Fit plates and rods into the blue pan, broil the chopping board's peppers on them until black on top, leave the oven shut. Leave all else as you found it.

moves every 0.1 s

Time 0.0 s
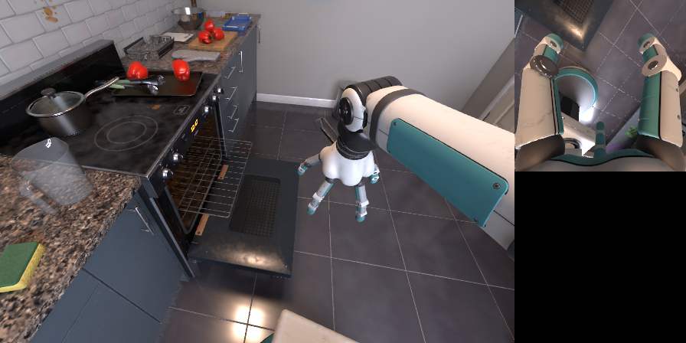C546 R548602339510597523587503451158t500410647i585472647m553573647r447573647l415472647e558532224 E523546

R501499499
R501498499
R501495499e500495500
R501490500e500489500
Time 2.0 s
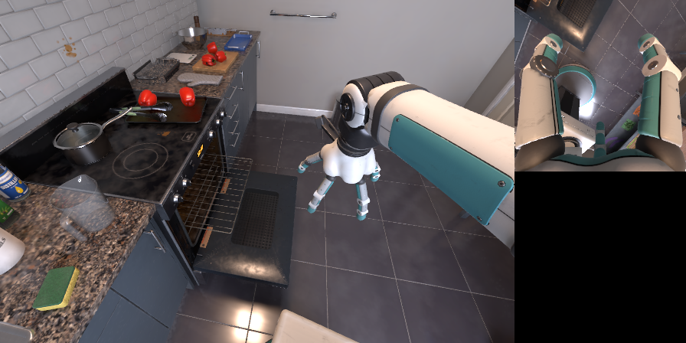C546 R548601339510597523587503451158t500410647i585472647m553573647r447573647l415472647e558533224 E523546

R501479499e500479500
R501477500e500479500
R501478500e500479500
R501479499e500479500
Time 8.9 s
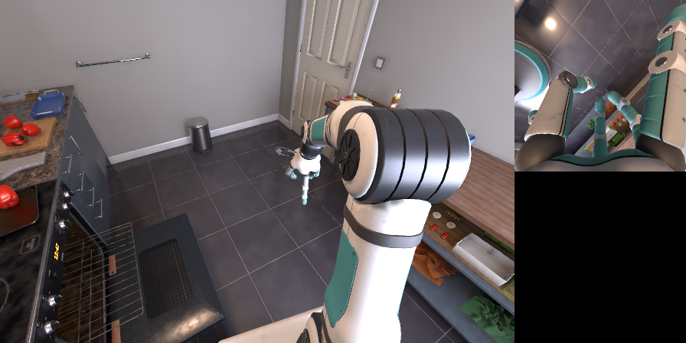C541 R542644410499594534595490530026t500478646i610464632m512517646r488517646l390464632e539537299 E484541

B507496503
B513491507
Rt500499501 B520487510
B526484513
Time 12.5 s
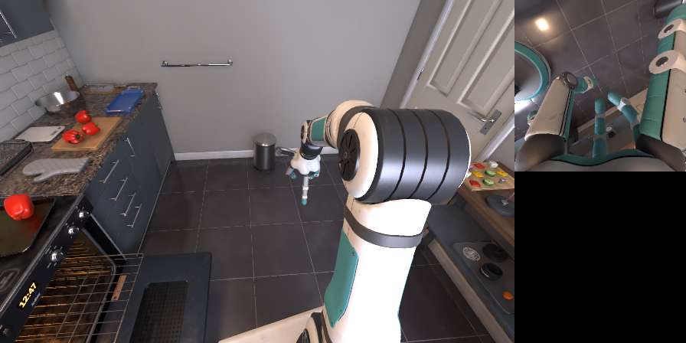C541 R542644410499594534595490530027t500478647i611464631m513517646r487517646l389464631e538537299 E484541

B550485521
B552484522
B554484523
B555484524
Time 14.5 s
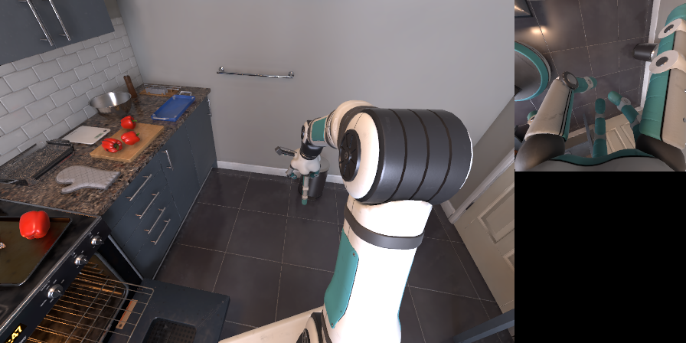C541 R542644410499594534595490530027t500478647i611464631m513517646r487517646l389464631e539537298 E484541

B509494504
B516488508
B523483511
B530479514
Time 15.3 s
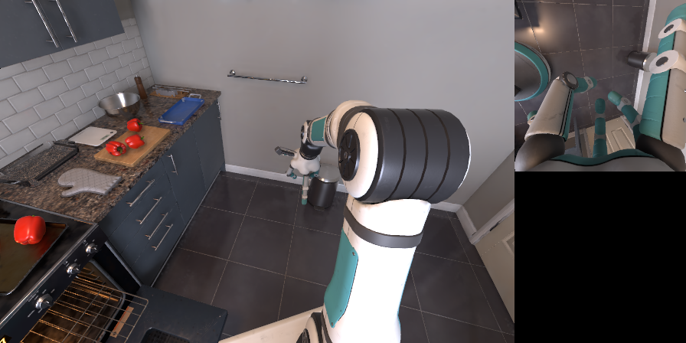C541 R542644410499594534595490530027t500478647i611464631m513517646r487517646l389464631e538537299 E484541

B550465525
B553464526
B554463526
B554462527
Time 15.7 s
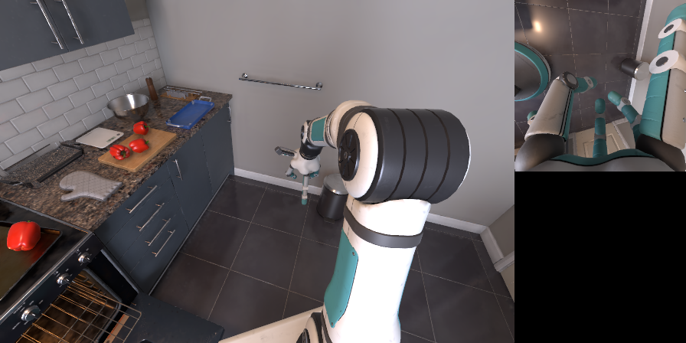C541 R542644410499594534595490530027t500478647i611464631m513517646r487517646l389464631e538537299 E484541

B554462527
B553463526
B552464525
B549466524
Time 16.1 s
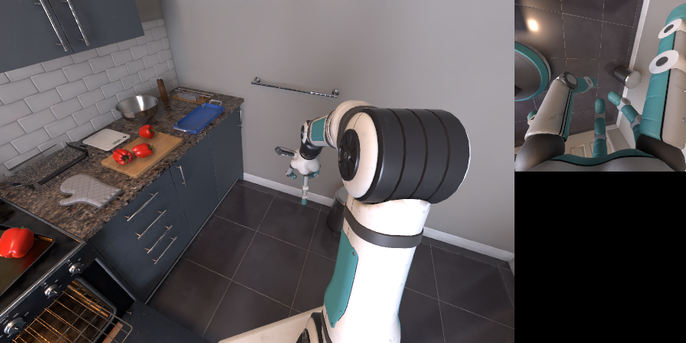C541 R542645410499594534595490530027t500478647i611464631m513517646r487517646l389464631e538537299 E484541

B545468522
B541471520
B537475518
B532478516
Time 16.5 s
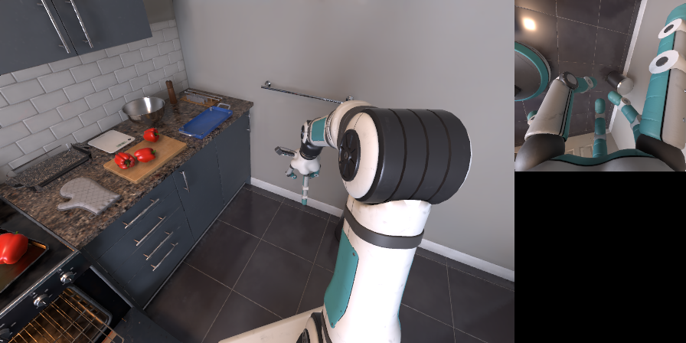C541 R542645410499594534595490530027t500478647i611464631m513517646r487517646l389464631e538537298 E484541

B525482513
B519486510
B513490506
B507495503
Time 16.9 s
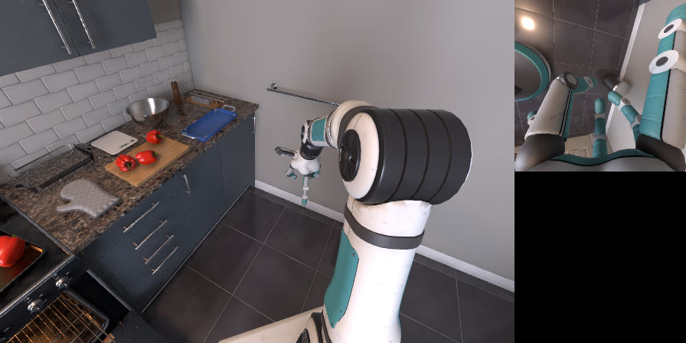C541 R542644410499594534595490530027t500478647i611464631m513517646r487517646l389464631e538537298 E484541

B503498502
B505498502
B510495504
B516492507
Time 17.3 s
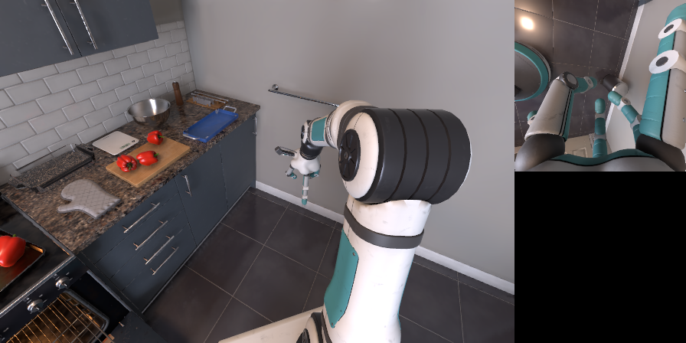C541 R542644410499594534595490530027t500478647i611464631m513517646r487517646l389464631e539537300 E484541

B522490510
B527488512
B532486514
B536484516
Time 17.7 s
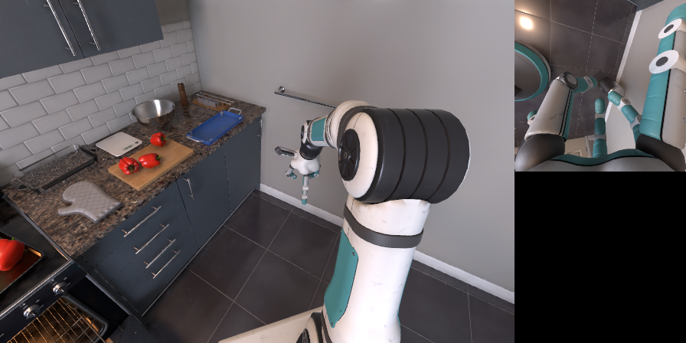C541 R542644410499594534595490530027t500478647i611464631m513517646r487517646l389464631e539537299 E484541

B540482518
B543480519
B546479520
B549478522
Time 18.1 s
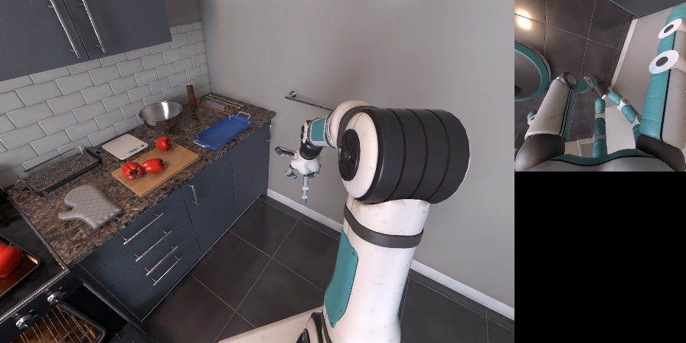C541 R542644410499594534595490530027t500478647i611464631m513517646r487517646l389464631e538537299 E484541

B552477523
B554476524
B555476524
B555475525
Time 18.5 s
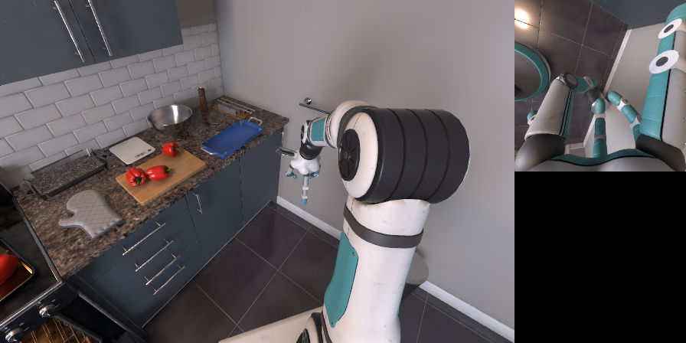C541 R542644410499594534595490530027t500478647i611464631m513517646r487517646l389464631e538537299 E484541

B555475525
B555476524
B555476524
B553476523
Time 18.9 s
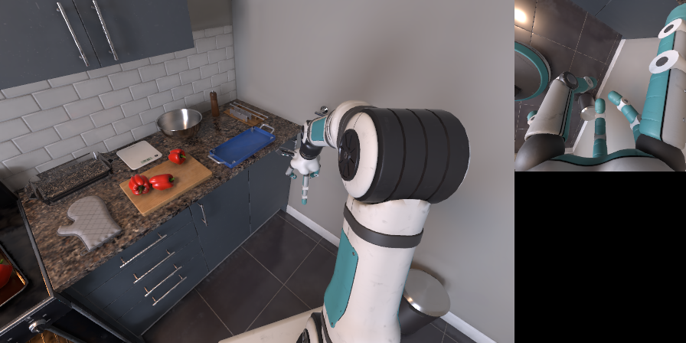C541 R542644410499594534595490530027t500478647i611464631m513517646r487517646l389464631e538537299 E484541

B551477523
B548479521
B545480520
B542481519
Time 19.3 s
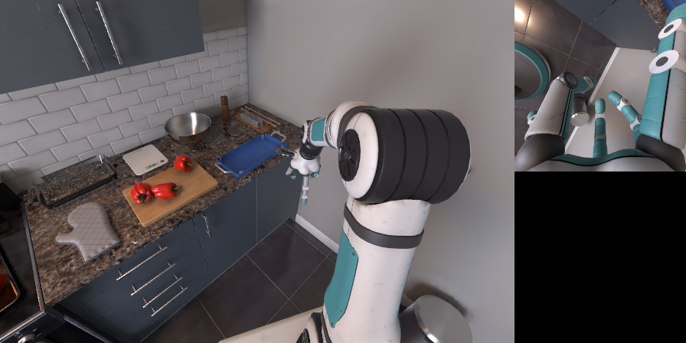C541 R542645410499594534595490530027t500478647i611464631m513517646r487517646l389464631e538537298 E484541

B538483517
B534485515
B529486513
B525488511
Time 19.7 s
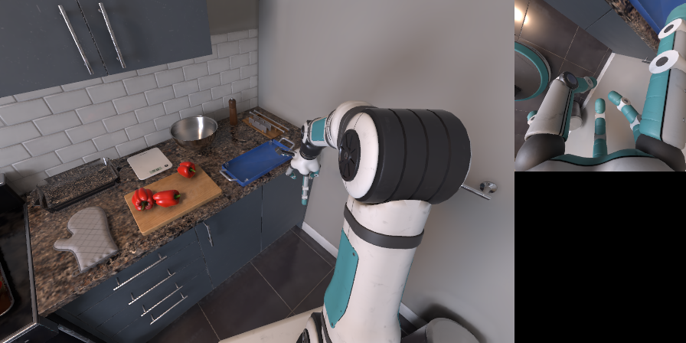C541 R542644410499594534595490530027t500478647i611464631m513517646r487517646l389464631e539537298 E484541

B519491509
B514494506
B509496504
hold
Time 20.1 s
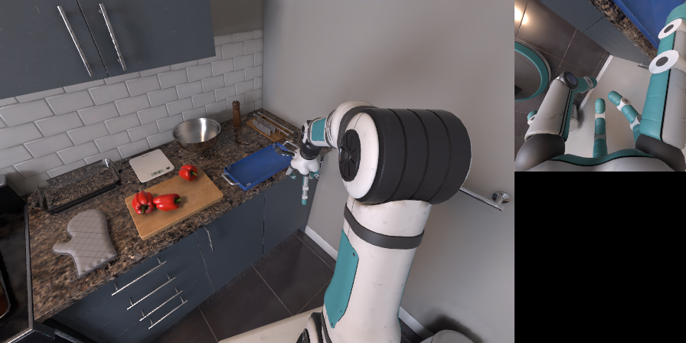C541 R542644410499594534595490530027t500478647i611464631m513517646r487517646l389464631e539537298 E484541

B503497502
B507492504
B514485508
B520479512
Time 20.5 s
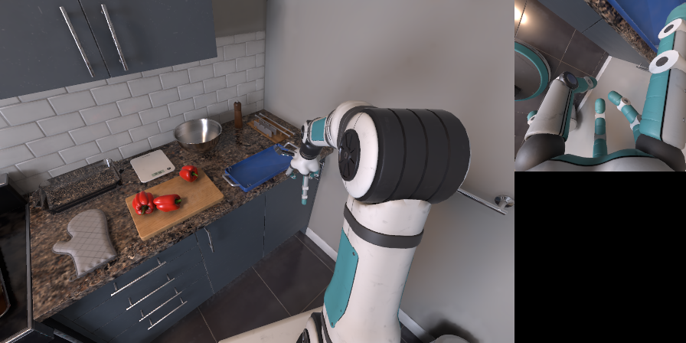C541 R542644411500594534595490530027t500478647i611464631m513517646r487517646l389464631e539537300 E484541

B525474515
B530470518
B534465520
B538461523
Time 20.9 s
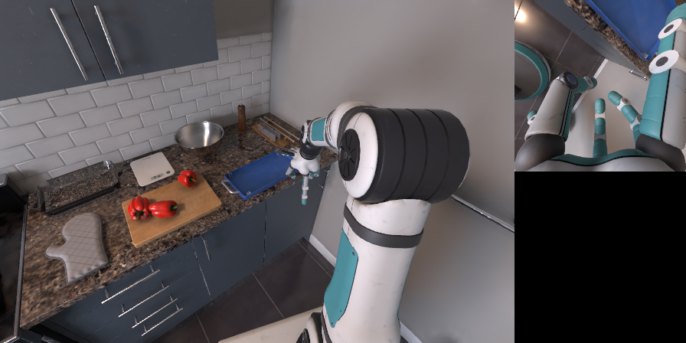C541 R542644410499594534595490530027t500478647i611464631m513517646r487517646l389464631e539537299 E484541

B542458525
B545455527
B548453528
B549451529
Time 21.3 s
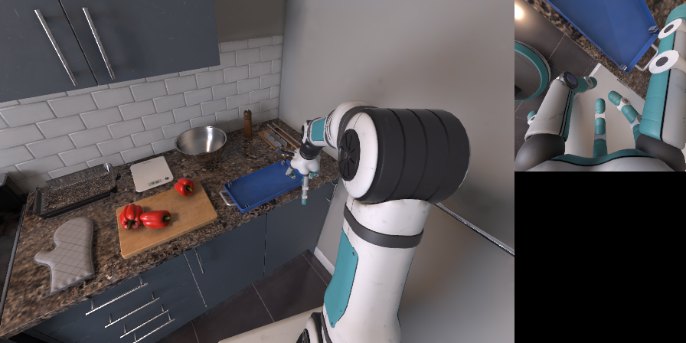C541 R542644410499594534595490530027t500478647i611464631m513517646r487517646l389464631e539537299 E484541

B550450529
B550450530
B550450530
B549451529
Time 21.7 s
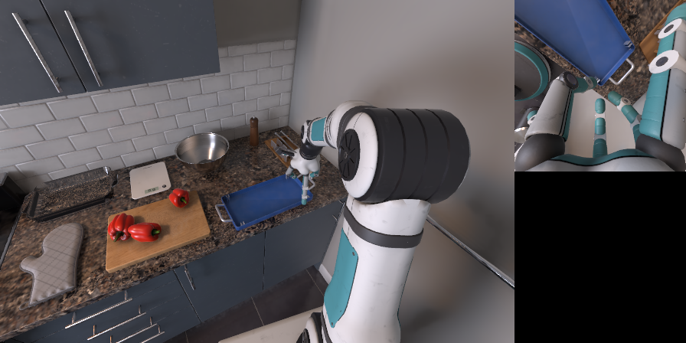C541 R542644410499594534595490530027t500478647i611464631m513517646r487517646l389464631e538537299 E484541

B547453527
B544456526
B541459525
B537462523
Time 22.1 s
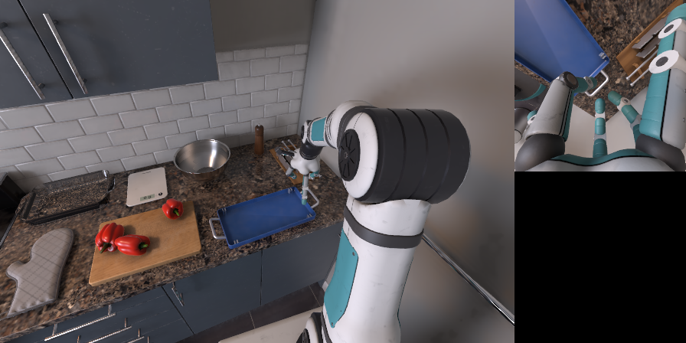C541 R542645410499594534595490530027t500478647i611464631m513517646r487517646l389464631e538537298 E484541

B533466520
B529471517
B524476514
B518481511
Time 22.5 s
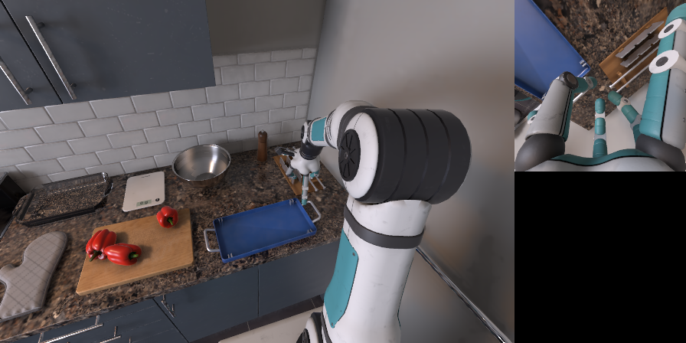C541 R542645410499594534595490530027t500478647i611464631m513517646r487517646l389464631e538537298 E484541

B512487507
B507493504
hold
hold
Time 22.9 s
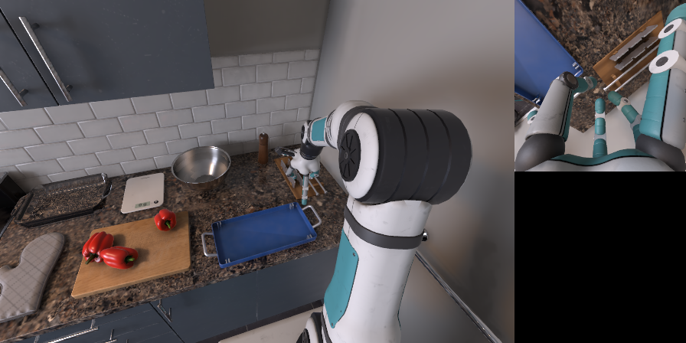C541 R542644410499594534595490530027t500478647i611464631m513517646r487517646l389464631e538537298 E484541

hold
hold
hold
hold
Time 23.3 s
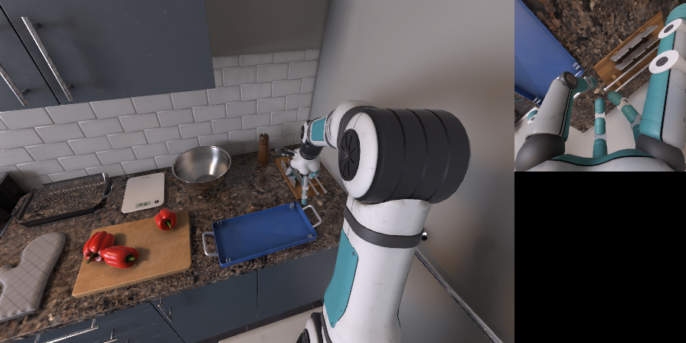C541 R542644410499594534595490530027t500478647i611464631m513517646r487517646l389464631e539537299 E484541

hold
R499500511498500499500
R498501526495501497500
R496504542492502496500
